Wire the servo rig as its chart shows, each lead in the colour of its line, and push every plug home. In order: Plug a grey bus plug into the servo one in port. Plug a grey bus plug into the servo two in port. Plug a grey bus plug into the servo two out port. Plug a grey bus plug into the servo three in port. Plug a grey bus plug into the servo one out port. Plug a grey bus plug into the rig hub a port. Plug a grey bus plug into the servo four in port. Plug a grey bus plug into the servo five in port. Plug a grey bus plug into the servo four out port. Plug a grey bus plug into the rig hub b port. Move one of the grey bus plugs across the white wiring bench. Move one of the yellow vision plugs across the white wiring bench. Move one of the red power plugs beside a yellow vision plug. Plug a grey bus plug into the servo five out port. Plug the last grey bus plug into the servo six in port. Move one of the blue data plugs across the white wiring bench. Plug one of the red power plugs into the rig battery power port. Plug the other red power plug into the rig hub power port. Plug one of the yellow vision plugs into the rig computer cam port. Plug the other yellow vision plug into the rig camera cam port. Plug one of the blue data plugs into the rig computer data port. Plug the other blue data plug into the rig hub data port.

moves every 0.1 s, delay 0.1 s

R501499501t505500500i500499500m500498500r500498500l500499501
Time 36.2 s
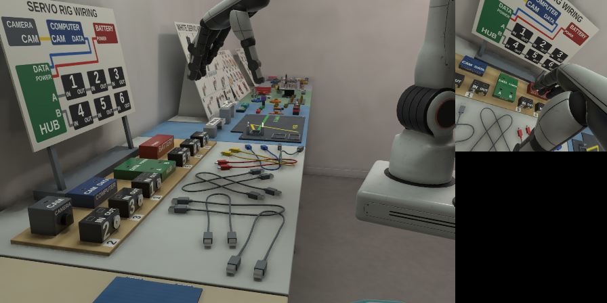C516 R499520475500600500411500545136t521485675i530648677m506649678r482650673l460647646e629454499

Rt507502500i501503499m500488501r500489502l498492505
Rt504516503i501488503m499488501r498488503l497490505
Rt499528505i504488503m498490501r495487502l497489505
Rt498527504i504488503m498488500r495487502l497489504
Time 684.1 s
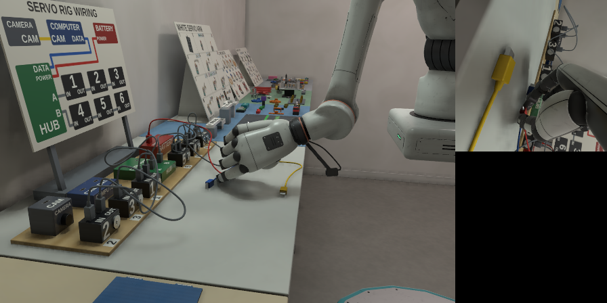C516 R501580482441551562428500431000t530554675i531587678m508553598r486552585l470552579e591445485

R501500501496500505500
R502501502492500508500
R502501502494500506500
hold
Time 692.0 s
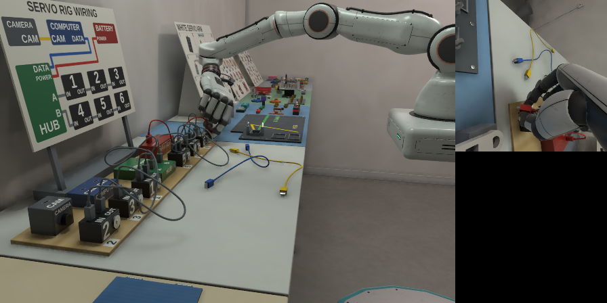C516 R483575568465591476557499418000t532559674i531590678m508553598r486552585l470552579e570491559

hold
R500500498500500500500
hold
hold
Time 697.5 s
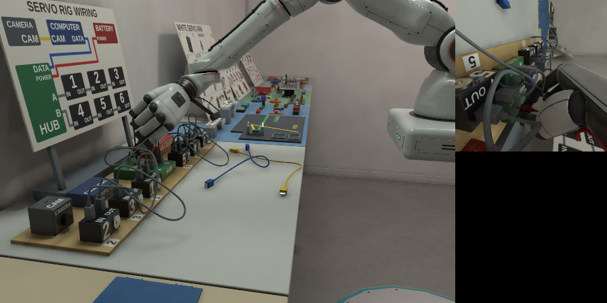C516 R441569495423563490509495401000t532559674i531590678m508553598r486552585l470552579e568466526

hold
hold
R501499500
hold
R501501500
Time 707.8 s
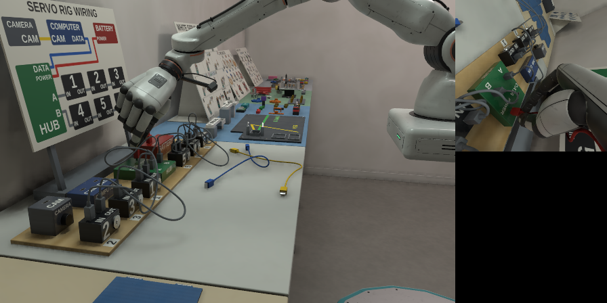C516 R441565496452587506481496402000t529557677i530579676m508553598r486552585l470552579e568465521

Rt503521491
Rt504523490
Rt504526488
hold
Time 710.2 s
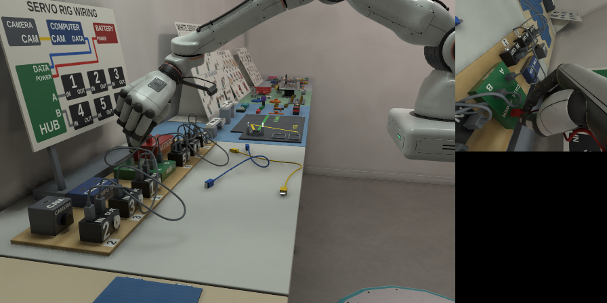C516 R441567494452587506481496402000t528558677i530578675m508553598r486552585l470552579e567466520

R502502501
hold
hold
Rt508491500i499505500
Rt511494498
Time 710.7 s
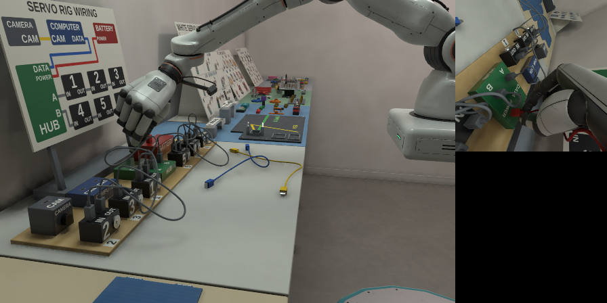C516 R441567494452587506481496402000t528558676i530579675m508553598r486552585l470552579e567466520

Rt512495498i498505500
Rt510491499i500505500
Rt504488501i501505500
Rt496487503i502505500
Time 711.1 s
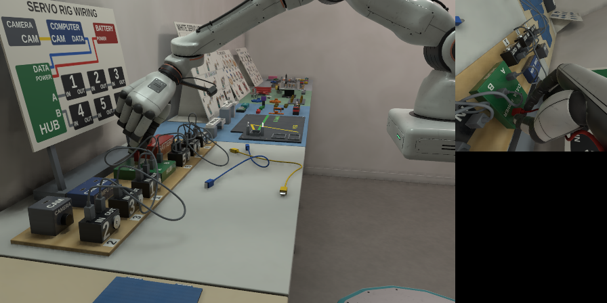C516 R441568494452588506481496402002t541546675i530586675m508553598r486552585l470552579e567466520

Rt491498502
Rt492505501i500498501
Rt495507499i499495500
Ri499495500
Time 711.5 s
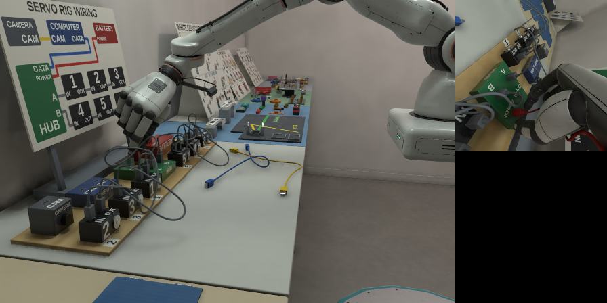C516 R441568494452588506481496402003t531545677i530586676m508553598r486552585l470552579e567466520

Rt498501500i500497501
Ri500498501
R502497501i500496500
R508486499i499498501
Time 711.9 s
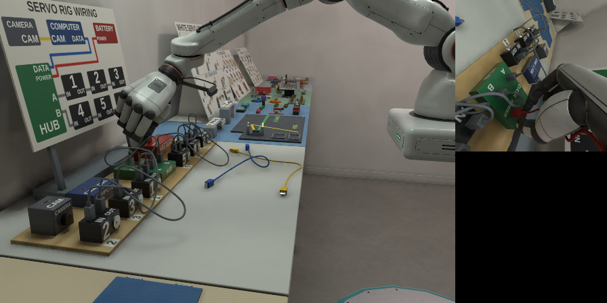C516 R441568494452588506481496402001t530546677i530583676m508553598r486552585l470552579e568466520

R514473498
R521461496i500504502
R527458496
R534461499501501500500
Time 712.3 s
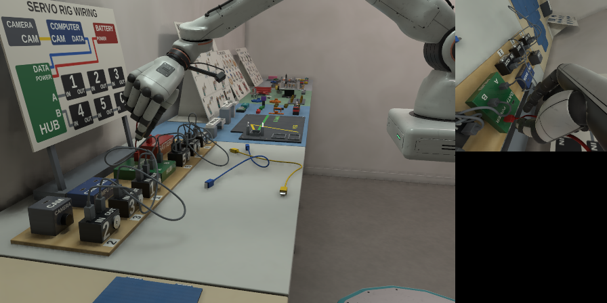C516 R448556493451587506481496402001t529546677i529584678m508553598r486552585l470552579e573456520

R539467502502502501500i500502500
R528481502
hold
hold
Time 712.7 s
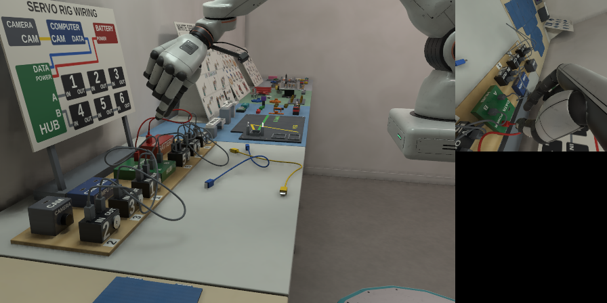C516 R460544493449586508479497402003t529546677i530586678m508553598r486552585l470552579e587441519

R500499500
hold
hold
hold
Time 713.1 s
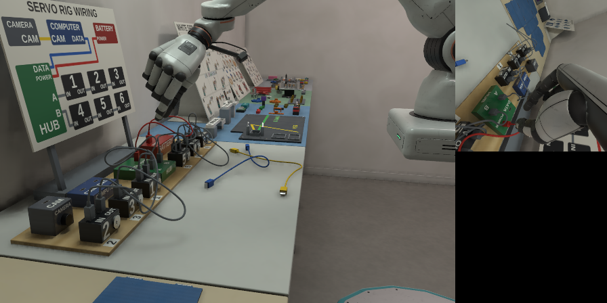C516 R459545493451587508479497402003t529546677i530586678m508553598r486552585l470552579e586441519

R501499500
R504498500
R520491504501502502500
R537485509501504503500
R542489516499506504500
R538500522498508505500
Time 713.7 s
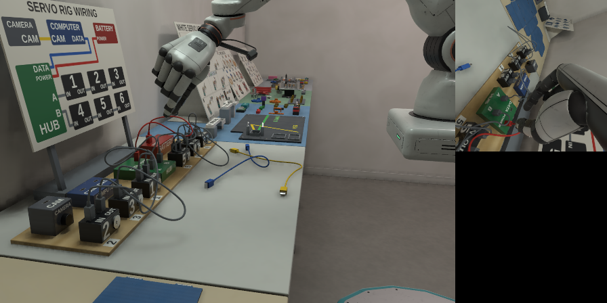C516 R470540496448585511475497403003t529546677i530586678m508553598r486552585l470552579e599431519

R537508528498510505500
R539510531498512505500
R542511533501514505500
R541511532504515504500
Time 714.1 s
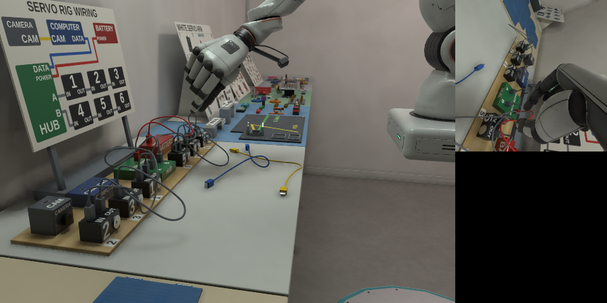C516 R485543509443580517460490409003t529546677i530586678m508553598r486552585l470552579e612425521

R541512531506515502500
R539512530507514501500
R534513528507513500500
R527516524505512500500
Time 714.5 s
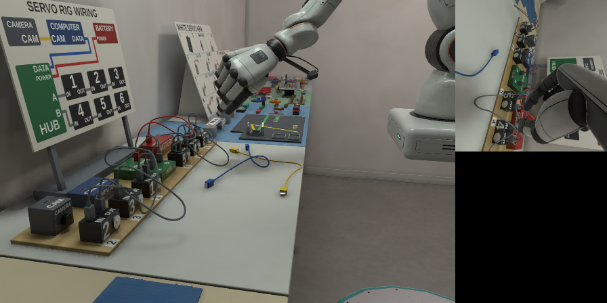C516 R502548523444576535442495419003t529546677i530586678m508553598r486552585l470552579e623421520

R517522520503511502500
R509527517502511504500
R505530516504511504500
R505531515507511503500
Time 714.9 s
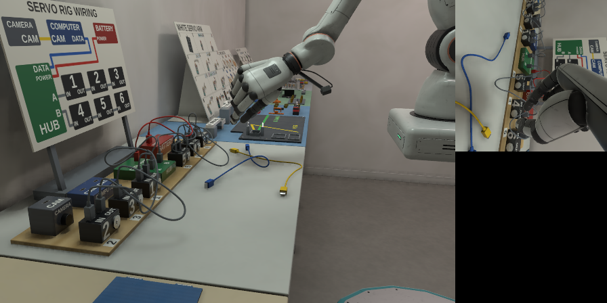C516 R509558533448572546429494429003t529546677i530586678m508553598r486552585l470552579e615423521

R504526512508509503500
R503519509508506502500
R502511505506503501500
hold
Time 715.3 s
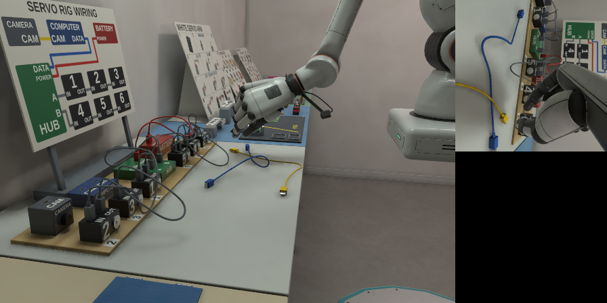C516 R510568538452565559422499438003t529546677i530586678m508553598r486552585l470552579e605428520

hold
hold
hold
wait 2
R501500500
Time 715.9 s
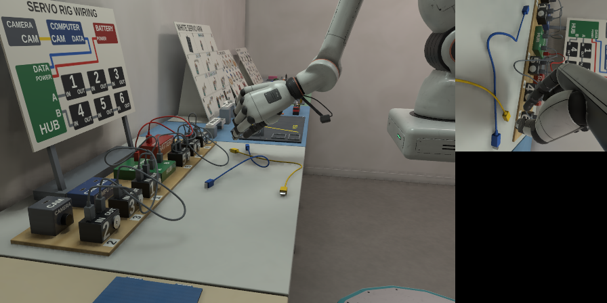C516 R510569538452564560422500438003t529546677i530586678m508553598r486552585l470552579e605428520

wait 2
R500501501501501500500
R498508503503501503500
R495515505506501506500
R494519507509501507500
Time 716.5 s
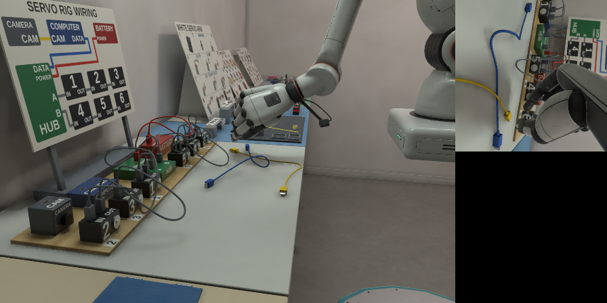C516 R509572540450560563421499439003t529546677i530586678m508553598r486552585l470552579e598432520

R495519507509501506500
R498519504506501504500
R500517501504500502500
R500510501502500501500
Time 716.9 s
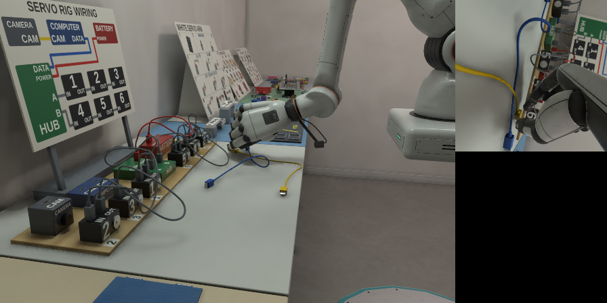C516 R507580542448550569420500440003t529546677i530586678m508553598r486552585l470552579e586442519

hold
hold
Rt500502500i501498500
Rt502511497i501495499
Rt501512497
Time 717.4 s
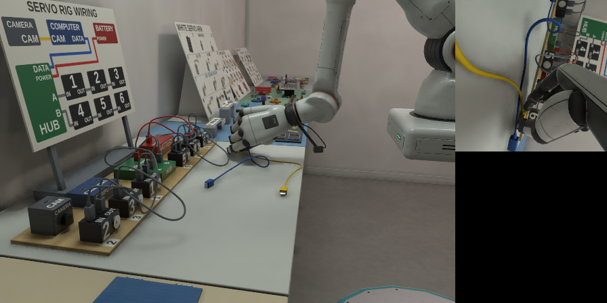C516 R507580542448550569420500440001t529547677i530586678m508553598r486552585l470552579e585442519

Rt499509497
Rt498505498
Rt499505499
Rt502504499
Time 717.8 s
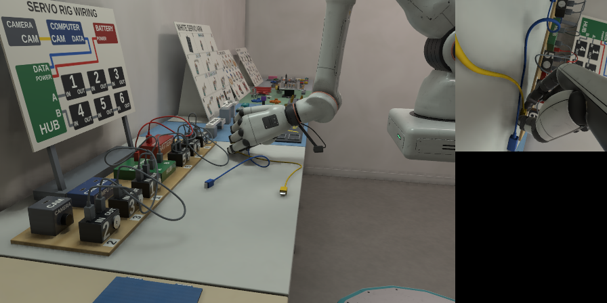C516 R507580542448550569420500440000t528552676i530585678m508553598r486552585l470552579e585442519

hold
hold
R502501501496500504500
R503502501494500508500
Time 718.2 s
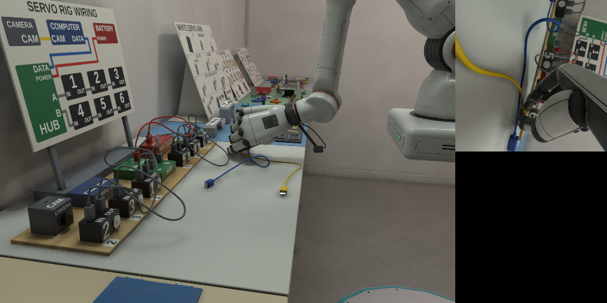C516 R507580542447550569420498440000t530552676i531585678m508553598r486552585l470552579e584443520

R503502501496500506500
R501501501498500503500t504504499
Rt506503499
hold
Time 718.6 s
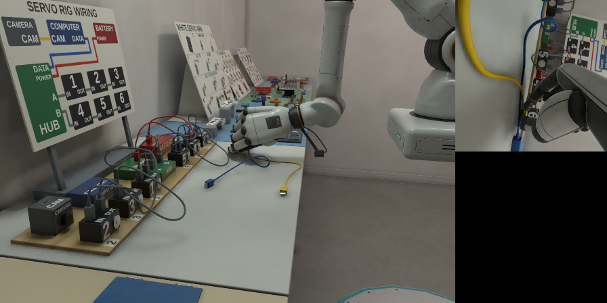C516 R507581542444550566421489440000t528552676i531585678m508553598r486552585l470552579e582445521

Rt506503499
hold
R501499500t506503499
hold
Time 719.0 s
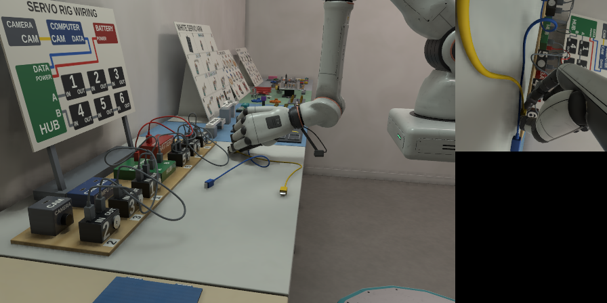C516 R507580542444549566420489440000t528552676i531585678m508553598r486552585l470552579e582445521

hold
hold
hold
R501502501
R501503501
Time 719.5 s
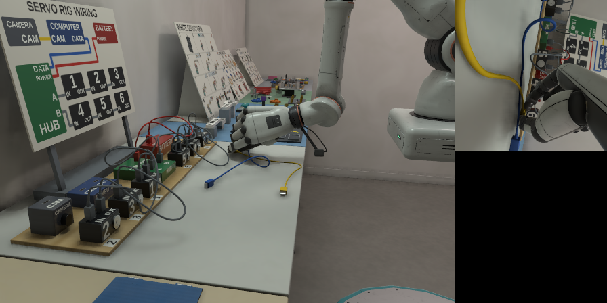C516 R507580542444549566421489440000t529552676i531585678m508553598r486552585l470552579e582445521

R501503501
hold
Rt505502500
hold
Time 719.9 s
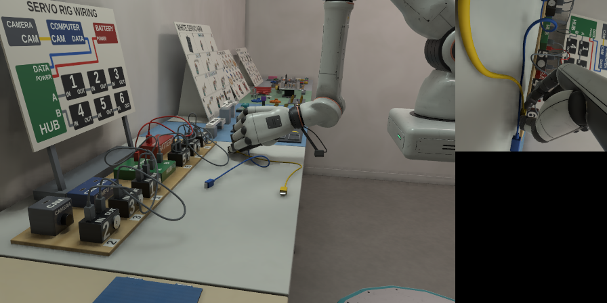C516 R507580542444549566421489440000t529552676i531585678m508553598r486552585l470552579e582445521

hold
hold
R501492502500501499500t506501500
R502483503500502499500
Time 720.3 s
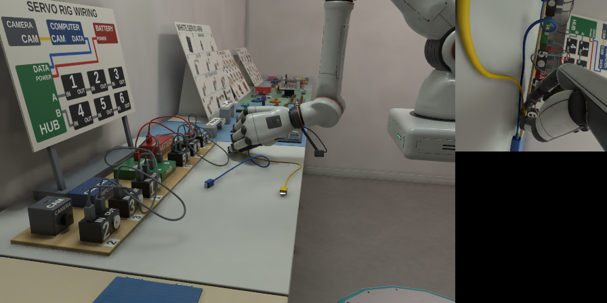C516 R507580542444549566421489440000t528552676i531585678m508553598r486552585l470552579e582445521

R504484505501506499500t502502499
R507491507503511498500t498503499
R508497508504515497500t495503499i500498500
R509498510503517496500t493503499
